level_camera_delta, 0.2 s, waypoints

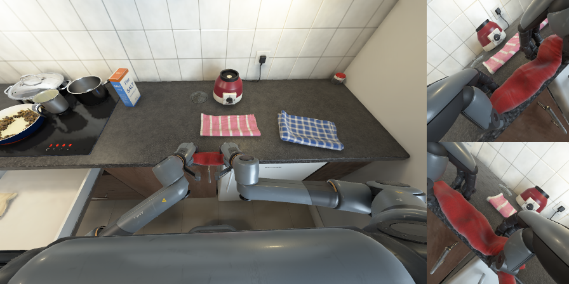R 52 580 318, -5 98 18, -22 -19 96, 37, tips 17 22 123, 26 75 124, 6 75 124, -15 70 121. L -93 580 317, 4 98 19, -20 20 -96, 37, tips 17 -21 123, 26 -73 124, 6 -75 124, -15 -70 121. Base. Head -2 55. Camera 1490, 0 82 57, 100 0 0

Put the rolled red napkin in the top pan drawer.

R500502498502501500502t500497501i500499500m500500500r500505500 L500502498503499500501t500500501i500501500m500500500r500499500
